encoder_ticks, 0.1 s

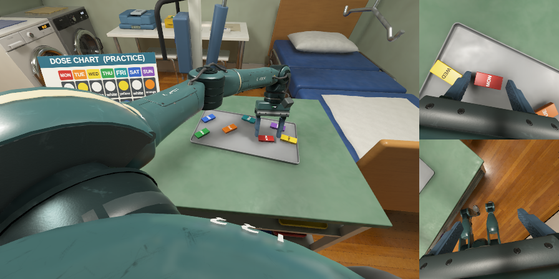R joints 134 45 -104 109 -56 97 -118, 375 -180 345, 0 0 -100, 0 -100 0, 110. L joints 77 21 -85 33 -78 95 -128, 567 226 38, -32 -27 -91, -66 76 0, 70. Torso joints 371. Base. Head 45 47. Camera 86 56 498, 48 48 -73, 71 -71 0
3572,2558,862,3283,1416,3154,705,110,2925,2288,1082,2419,1164,3134,590,70,371,0,0,2048,2559,2581

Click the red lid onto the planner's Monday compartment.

3572,2558,862,3283,1416,3154,705,110,2914,2286,1081,2416,1162,3123,586,70,371,0,0,2048,2558,2581
